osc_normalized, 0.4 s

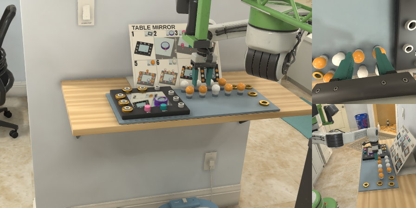R 814 -15 89, 0 0 -100, 0 100 0, 51. Base. Camera -710 668 730, 87 -28 -41, -28 -96 5

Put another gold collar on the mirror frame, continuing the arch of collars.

[-0.205, -0.549, -0.009, 0.000, 0.000, 0.000, -0.08, 0.000, 0.000, 0.000]
